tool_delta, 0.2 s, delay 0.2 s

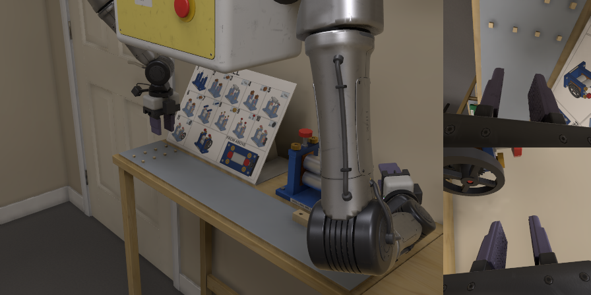R 369 508 1011, 5 -11 99, -12 -99 -10, 31. L -169 550 1401, 0 100 0, 75 0 66, 34. Base. Camera 668, 0 40 92, 100 -1 0

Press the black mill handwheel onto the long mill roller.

R494507476499500500500 L500500500 B500500500
